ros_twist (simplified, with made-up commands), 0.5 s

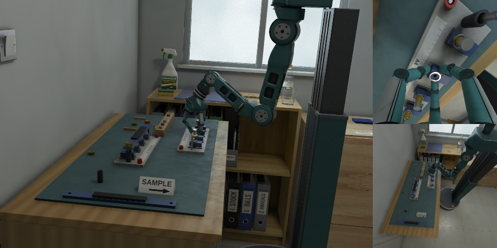R 409 -78 894, -6 1 -100, -100 -1 6, 25, tips 0 -20 152, 18 10 153, -19 11 152. Base. Camera 275 1634 1409, 10 -96 -27, -99 -12 5

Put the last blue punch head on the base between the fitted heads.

twist: {linear: {x: 0.000, y: 0.000, z: -0.002}, angular: {x: 0.00, y: 0.00, z: 0.00}}
gripper: {position: 0.010}
thumb: {thumb_x: 0.000, thumb_y: 0.000, thumb_z: 0.000}
index: {index_x: 0.000, index_y: 0.000, index_z: 0.000}
middle: {middle_x: 0.000, middle_y: 0.002, middle_z: -0.001}
cmd_vel: {linear: {x: 0.000, y: 0.000}, angular: {z: 0.000}}
